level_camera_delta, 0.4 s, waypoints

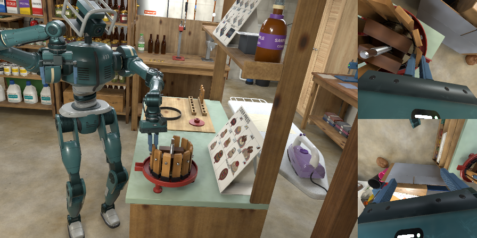R -459 389 1156, 0 100 0, 94 0 33, 110. L -53 628 1078, 6 97 -24, -95 -1 -31, 11. Base. Camera 798, 4 41 91, 100 -9 0

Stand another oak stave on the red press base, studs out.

R500500500 L500502500501500500513 B500500500
